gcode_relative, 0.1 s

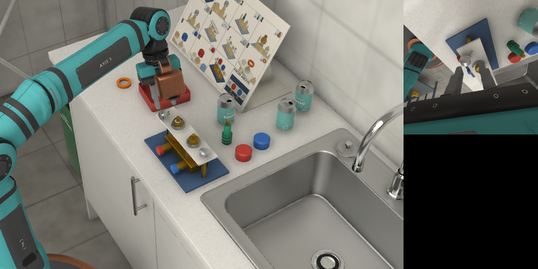R 458 278 146, 11 -29 -95, 98 19 6, 34. Camera 318 -1035 1335, 13 70 -71, 99 -17 2

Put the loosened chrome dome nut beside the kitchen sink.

G91 G1 X-4.0 Y4.9 Z-1.7 A-5.9 B-2.7 C-1.5 S34.0
